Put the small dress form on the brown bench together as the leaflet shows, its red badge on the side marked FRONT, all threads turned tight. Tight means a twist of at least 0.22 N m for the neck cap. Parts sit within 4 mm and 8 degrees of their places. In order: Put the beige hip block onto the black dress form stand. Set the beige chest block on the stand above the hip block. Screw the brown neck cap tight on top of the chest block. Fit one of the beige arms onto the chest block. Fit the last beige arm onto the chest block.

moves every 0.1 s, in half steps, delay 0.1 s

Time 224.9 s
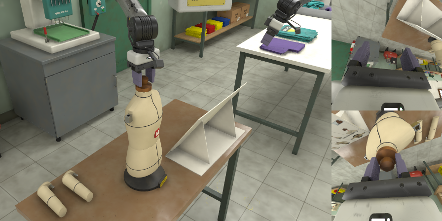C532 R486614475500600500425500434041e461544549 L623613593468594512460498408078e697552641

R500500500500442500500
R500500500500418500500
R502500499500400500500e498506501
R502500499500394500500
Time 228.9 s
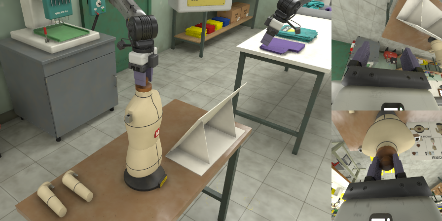C532 R486613475500600500564500577031e458551550 L623613593468594512460498408078e697552641

R502500499500610500500
R502500499500610500500e504494498
R502500499500608500500
R502500499500608500500e503492501
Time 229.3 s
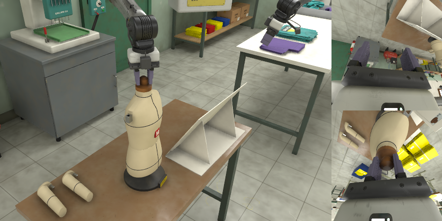C532 R486613475500600500600500505031e459549550 L623613593468594512460498408078e697552641

R502500499500610500500
R502500499500610500500
R502500499500608500500e503492501
R502500499500608500500
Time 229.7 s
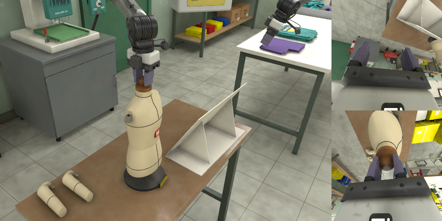C532 R486613475500600500572500430031e459548550 L623613593468594512460498408078e697552641

R502500499500608500500
R502500499500610500500e504490500
R502500499500610500500
R502500499500610500500
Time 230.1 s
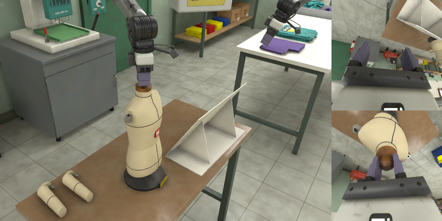C532 R486614475500600500498500400031e460546550 L623613593468594512460498408078e697552641

R502500499500606500510e504492500
R502500499500590500500
R502500499500570500500
R502500499500540500500
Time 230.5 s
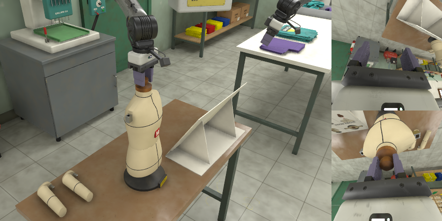C532 R486614475500600500437500422031e460545549 L623613593468594512460498408078e697552641

hold
hold
hold
hold
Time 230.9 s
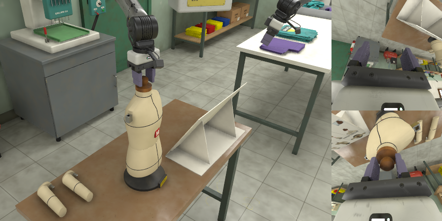C532 R487614475500600500425500434041e461545549 L623613593468594512460498408078e697552641

hold
R500500500500474500500
R500500500500444500500e500500500
R500500500500418500500
R500500500500402500500
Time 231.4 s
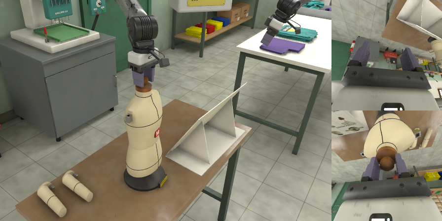C532 R487613475500600500454500411041e460545549 L623613593468594512460498408078e697552641

R500502500500396500500e496508502
R500500500500392500500
R500498500500392500500
R498500501500394500500e496502502
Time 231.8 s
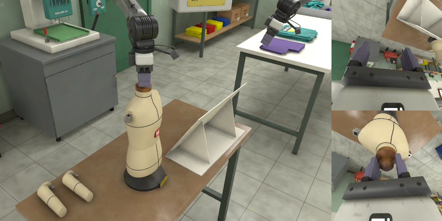C532 R487613475500600500531500405041e459548550 L623613593468594512460498408078e697552641

R500500500500394500500
R502500499500394500500
R500500500500392500500e499506498
R498500501500392500500
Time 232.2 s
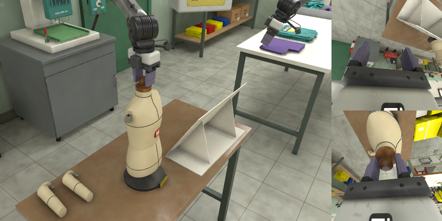C532 R487614475500600500590500457041e459548550 L623613593468594512460498408078e697552641

R500500500500394500500
R500502500500394500500e498506501
R500500500500392500500
R500498500500394500500
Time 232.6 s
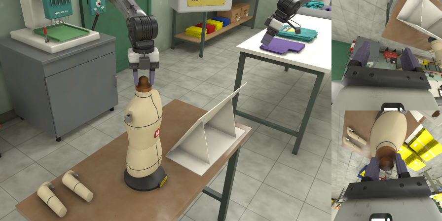C532 R487614475500600500594500535041e458550550 L623613593468594512460498408078e697552641

R500500500500394500500e500500500
R500500500500392500500
R502498499500392500500
R500500500500394500500
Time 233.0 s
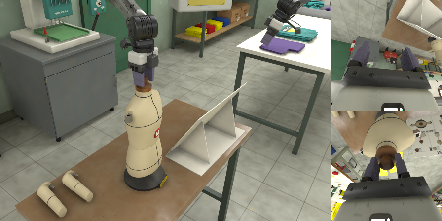C532 R487613475500600500549500587041e458550550 L623613593468594512460498408078e697552641

R500500500498394501500e498498501
R500500500498394501500
R500500500500392500500
R498502501500392500500
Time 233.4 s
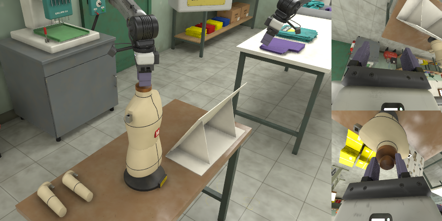C532 R487613475500600500462500592041e458552550 L623613593468594512460498408078e697552641

R500500500500394500500e502500499
R500498500500394500500
R499498498500394500500
R500500500500396500487
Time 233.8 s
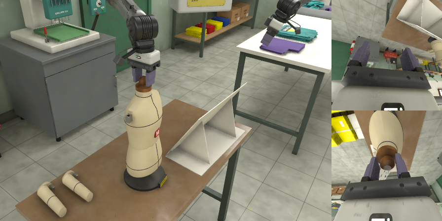C532 R486613475500600500407500537041e458553550 L623613593468594512460498408078e697553641

R501502502500410500500e500498500
R500500500500436500500
R499498498500488500500
R502500499500542500500
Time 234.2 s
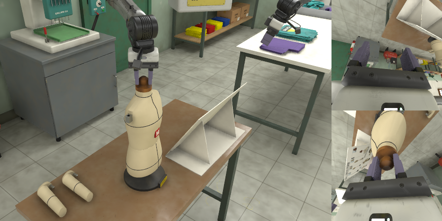C532 R486613475500600500400500494031e458552550 L623613593468594512460498408078e697552641

R502500499500582500500
R502500499500602500500
R502500499500610500500e503492501
R502500499500610500500
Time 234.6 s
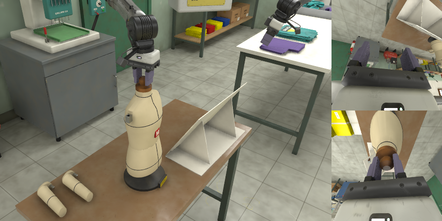C532 R486613475500600500420500560031e458552550 L623613593468594512460498408078e697552641

R502500499500610500500
R502500499500610500500e501494502
R502500499500612500500
R502500499500610500500
